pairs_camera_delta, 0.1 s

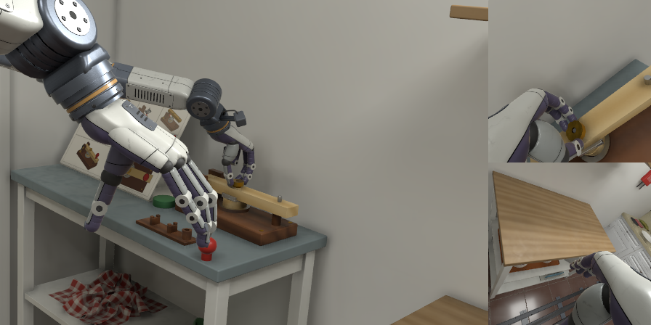R -102 67 717, -8 97 24, 100 8 3, 96, tips 15 -12 123, 21 106 124, 4 106 125, -13 107 122, -28 104 102. L -19 40 1597, -9 97 24, -72 10 -68, 22, tips 17 -29 124, 23 -69 125, 5 -62 124, -10 -43 56, -22 -42 51. Base. Camera 1409, 8 -97 -24

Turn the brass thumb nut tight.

R: position x=+0 y=+0 z=+0 | L: position x=+1 y=+1 z=+0 rotation rx=+0.2 ry=-1.9 rz=-0.5 grip=-15 thumb thumb_x=-2 thumb_y=-27 thumb_z=-11 index index_x=-1 index_y=+17 index_z=-5 middle middle_x=+1 middle_y=+8 middle_z=-4 ring ring_x=+0 ring_y=+0 ring_z=+0 little little_x=+0 little_y=+0 little_z=+0 | base forward=+0 left=+0 turn_left=+0.0
